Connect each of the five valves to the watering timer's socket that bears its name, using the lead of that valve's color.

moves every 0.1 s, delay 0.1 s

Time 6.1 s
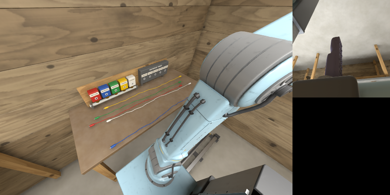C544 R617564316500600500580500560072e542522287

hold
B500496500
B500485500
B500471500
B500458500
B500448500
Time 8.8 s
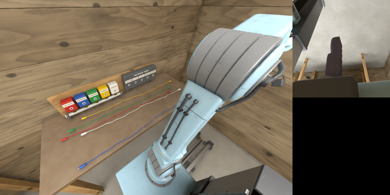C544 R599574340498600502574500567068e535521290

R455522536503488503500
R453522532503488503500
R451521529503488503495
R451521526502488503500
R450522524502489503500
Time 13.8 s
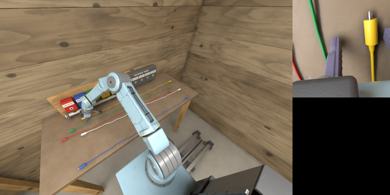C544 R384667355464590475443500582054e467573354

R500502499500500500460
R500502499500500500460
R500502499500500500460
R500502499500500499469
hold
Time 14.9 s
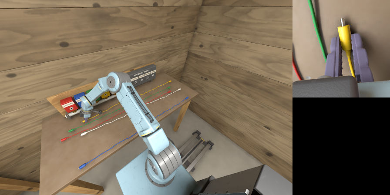C544 R384667355464590476443500583014e467573353

R503470499500503500500
R507459498500508500500
R511455496500517500500
R514455496500524500500
R516457496500527500500
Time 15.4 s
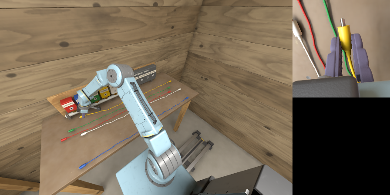C544 R388648354460590482460500592014e473560347

R517461497500528500500
R522465503500528500500
R526469511500527500500
R530480522500527500500
R532491529500528499500
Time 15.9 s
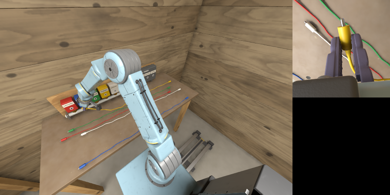C544 R400629356456590505511500599014e482539327

R532498532500528499500
R531500533500528500500
R530506534500528500500
R528512535500527499500
R521523532500526499500
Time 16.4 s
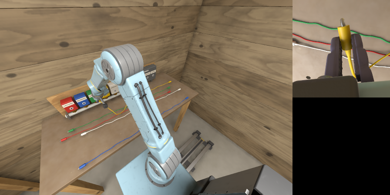C544 R417629374465590526560501580014e484534319

R514531529500523499500
R504531526500515500500
R497525523501507500500
R495516518
R494508511500501500500
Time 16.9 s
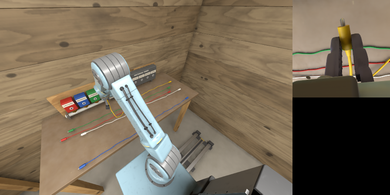C544 R421643388474590535580500560014e473542323

R497502505
hold
hold
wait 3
R499500500
hold
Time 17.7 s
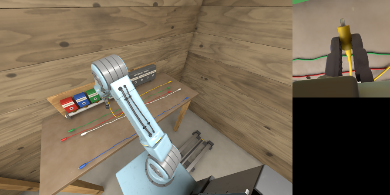C544 R420645391474590535581500559014e471544326

hold
hold
hold
R500498505
R500496512
R499495516
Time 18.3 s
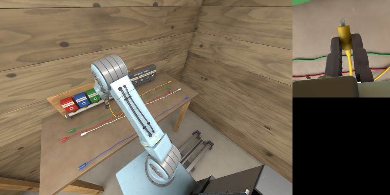C544 R419644391474590535581500559014e471545326

R497495516
R496497512
R495500509
R494501507
R494500507
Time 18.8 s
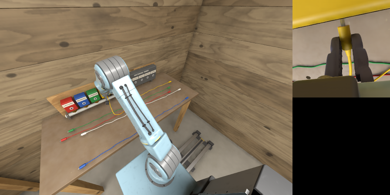C544 R418643398475590535581500559014e471547330

R493500509
R493500509
R493500508
hold
hold
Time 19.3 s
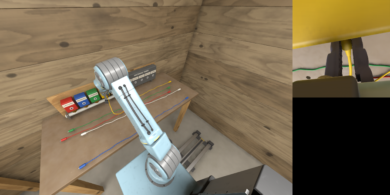C544 R416642401476591534581500558014e470549332

hold
R498500502
R500500499
R501500498
hold
hold
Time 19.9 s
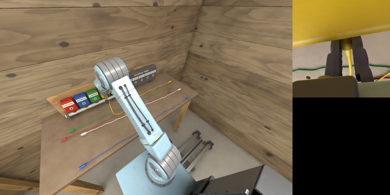C544 R417643400474590535581500559014e471548331

R500500498500500500513
R499500499
R499499499
hold
R500500500
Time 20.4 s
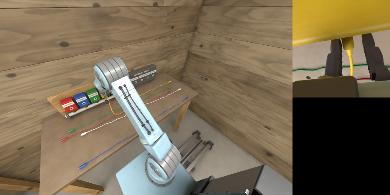C544 R416642400474590535581500559027e471548331

hold
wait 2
R502494496500499500500
R502488490500497500500
R500482481500490500500
R495483473500483499500
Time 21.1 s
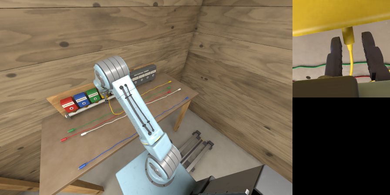C544 R417640398474590534579500561027e472546330

R487490468500477500500
R479499465500473500500
R476506466500471500500
R476508466500471500500
R476508466499471500500
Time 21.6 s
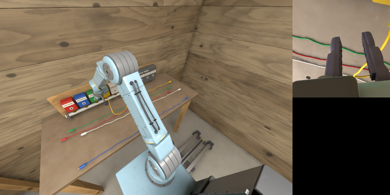C544 R409636381462590521546499589027e480542330

R475508466499471500500
R476508467500472501500
R476508466500471501500
R476509465499471500500
R477509466499471500500
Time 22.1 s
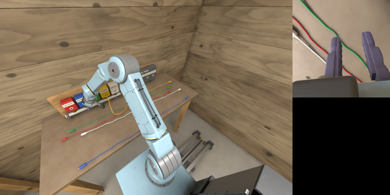C544 R395641363457590497493499600027e480548339

R477509466500472500500
R477511467500474501500
R479517471500481500500
R483521477500489500500
R489518485500495500500
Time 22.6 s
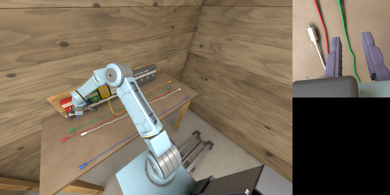C544 R383647345463590477447500585027e471559345

R494513493
hold
hold
hold
hold
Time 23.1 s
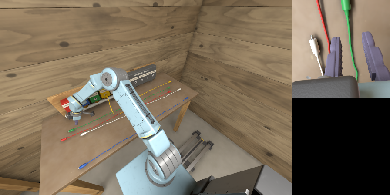C544 R380653341464590476444500583027e467563345

R495504497
R490509493499501500500
R482517488
R478522485500502500500
R481524487
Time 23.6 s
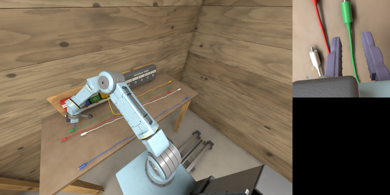C544 R374658337464590475445501583027e462567344

R488521492
R494516496
R497511497
R499507499
hold
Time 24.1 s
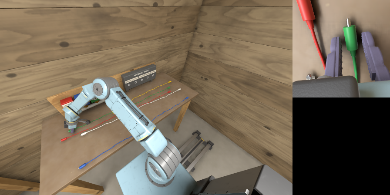C544 R369667334463590476446500584026e454574342

R500502501500500500500
R500502501500500500490
R500502500500500500490
R500502500500500500490
R500502500500500500480
hold
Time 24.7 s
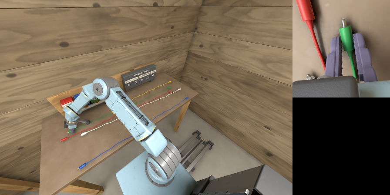C544 R369667334463590476446500584016e454574342

hold
hold
hold
hold
hold
R500495501
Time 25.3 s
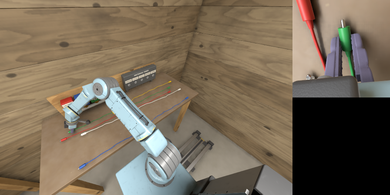C544 R369667334463590476446500584014e454574342

R502486503500501500500
R507475509500508500500
R512471514500516500500
R516476519500522500500
R518484521500526500500
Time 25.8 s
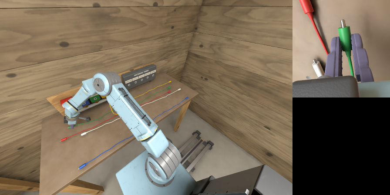C544 R373656338459590483460500592014e459566340

R520489524500528500500
R520490524500528499500
R521491525500529499500
R521492524500529500500
R522492524500528500500
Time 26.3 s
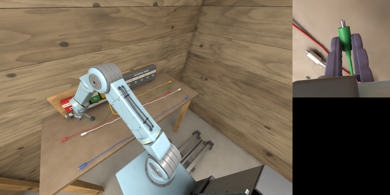C544 R384651351457590505512500599014e464552330

R522492524500528499500
R521492524501528499500
R521492524501529500500
R521492524500528500500
R520493524500526499500
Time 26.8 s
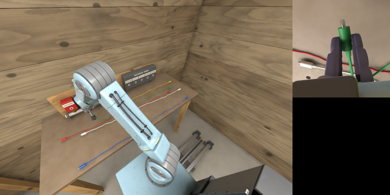C544 R396646364465590527561500579014e462546316

R516495527500520499500
R511497528500514500500
R505501524500507500500
R499502514
R497501506
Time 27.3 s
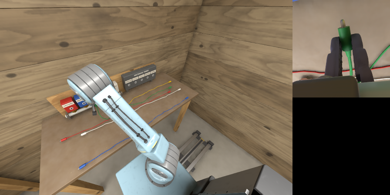C544 R402645377474590535581500559014e459547313

R499501502
hold
hold
R501497505
R501495511
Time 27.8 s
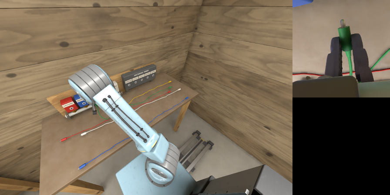C544 R401645379474590535580500560014e459548315

R500495515
R498496515
R496497514
R495499510500501500500
R495500507
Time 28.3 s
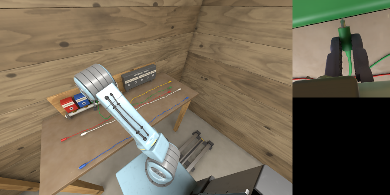C544 R400643386474590535580500559014e459550319

R495500507
R494500508
R493500508
hold
hold
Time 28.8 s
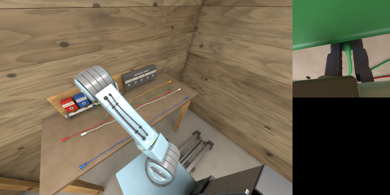C544 R399643388475591534581500558014e457552321

hold
hold
R498500502
R501500499
R501500498
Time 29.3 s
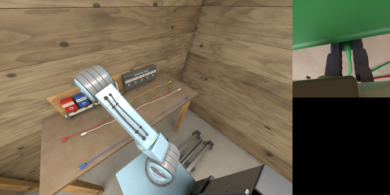C544 R399643388475590535581500559014e458552321

hold
R501500498
hold
R501500498500500500513
R500500498
R499499500
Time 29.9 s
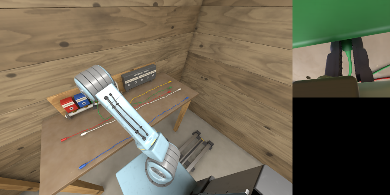C544 R399643388474590535581500559016e458551320

hold
hold
R500500500
hold
R500500499
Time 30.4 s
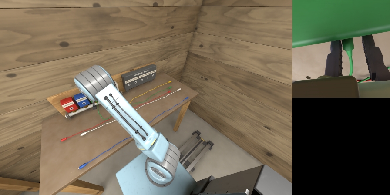C544 R399642388474590535581500559027e458551320

R501495496500499500500
R503488491500497500500
R502483482500490500500
R499483473500483500500
R494490467500477500500
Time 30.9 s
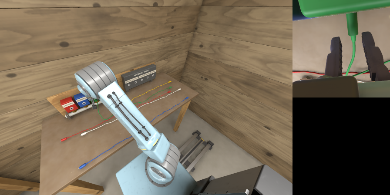C544 R399637382470590532574500567027e462547318

R489499464500473499500
R485505464500472499500
R483507463499471500500
R484508463499471501500
R485508464500471501500
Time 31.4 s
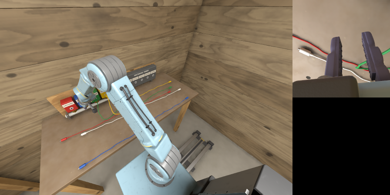C544 R392638362459590514531500595027e470543322

R485508463500471500500
R485509463499471500500
R485509464499472500500
R485509464500472500500
R485509464500472500500
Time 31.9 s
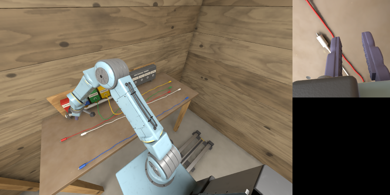C544 R384642342458590490478500597027e471548331

R486511465500473500500
R487516469500481500500
R488520474499489500500
R491518484499495500500
R495514494
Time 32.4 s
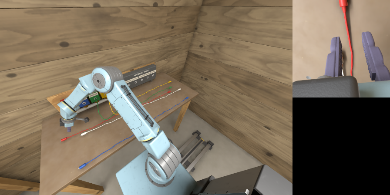C544 R377650326464590475444500583027e463557335

hold
R500502500
hold
hold
R496504497
R490509493500501500500
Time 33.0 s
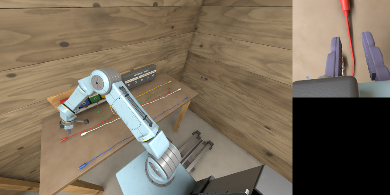C544 R376653325464590475444500583027e461559335

R482516488500502500500
R478521485
R481524487501501500500
R488522492
R494516495
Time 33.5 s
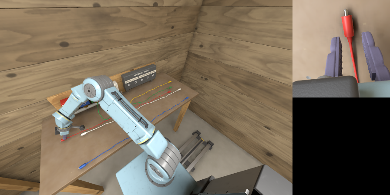C544 R367662319464590476446500584027e451567332

R497512498
R498506499
hold
R500502500500500500473
hold
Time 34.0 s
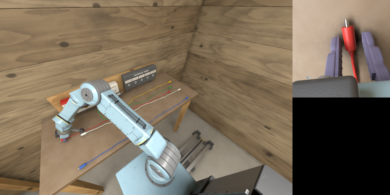C544 R365667318463590477446500584027e448570331

hold
hold
hold
hold
hold
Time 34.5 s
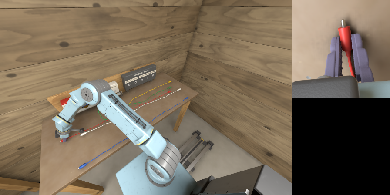C544 R365667318463590477446500584014e448570331

hold
R500495500
R500488501499502500500
R500480505500510500500
R500477509500518500500
R501479512500523500500
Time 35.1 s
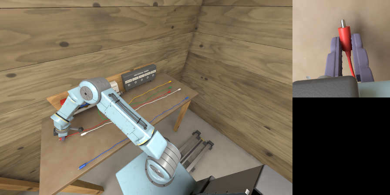C544 R366661319461590480455500589014e450566329

R501483515500526500500
R502485517500527500500
R502486518501527499500
R503489520501528499500
R502490520500528500500
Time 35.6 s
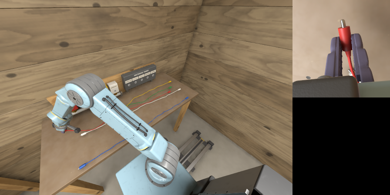C544 R366652328457590501503500600014e451556316

R503491521500527500500
R503490521500527500500e491498467
R503490520500527499500e489502467
R503491520500527499500e489505472
R502492521500527500500
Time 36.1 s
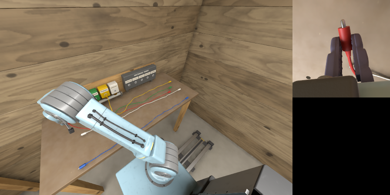C544 R368647340463590522552500585014e447554299

R501493520501525500500
R499496520500520499500
R496498520500515500500
R495501518500508500500
R495502512500503500500
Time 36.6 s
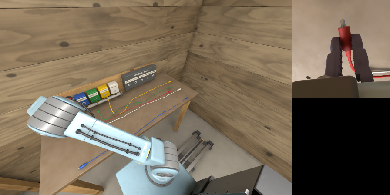C544 R368644350474590534580500560014e441560292

hold
R499500501
hold
hold
R501498506
R501496512
